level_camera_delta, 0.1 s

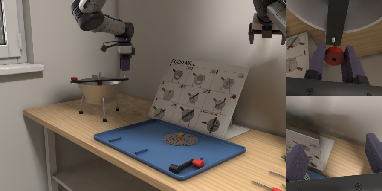R 441 70 1188, 28 70 66, 92 0 -38, 94. L -89 225 1546, 0 100 0, -20 0 98, 29. Base. Camera 447, 0 23 97, 100 0 0

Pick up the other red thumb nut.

R500500500 L500507500500500500471 B500500500
